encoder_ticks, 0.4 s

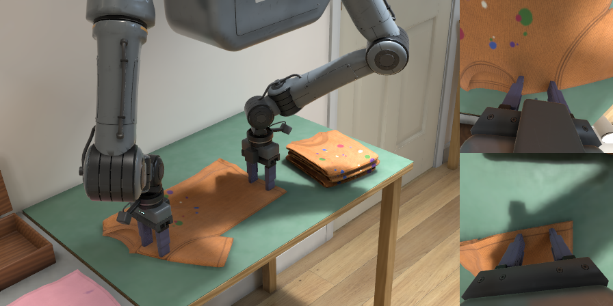R joints -25 26 -26 100 -22 -64 -39, 186 -207 17, 0 0 -100, -100 -6 0, 51. L joints -24 27 -34 100 -14 -64 -31, 166 170 18, 0 -1 -100, -100 -6 0, 51. Torso joints 637. Base. Camera -930 877 973, 66 -58 -49, -68 -73 -5
1759,2342,1752,3181,1802,1323,1606,51,1769,2351,1656,3190,1884,1316,1690,51,637,0,0,2048

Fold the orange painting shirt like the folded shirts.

1759,2342,1753,3181,1802,1323,1606,50,1769,2351,1657,3190,1884,1316,1690,50,637,0,0,2048
